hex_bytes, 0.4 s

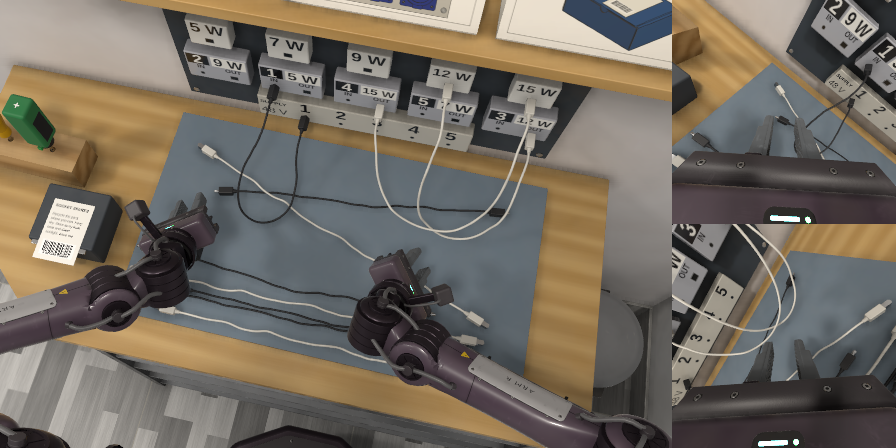R 143 1074 341, 40 65 65, 44 48 -76, 27. L -238 1047 435, 1 60 80, 91 -34 24, 27. Base. Camera 1202, 0 93 36, 100 0 0

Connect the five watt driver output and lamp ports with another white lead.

98FA7784E4C198F81AC1B79B7028D5A448A480FC1B800800800
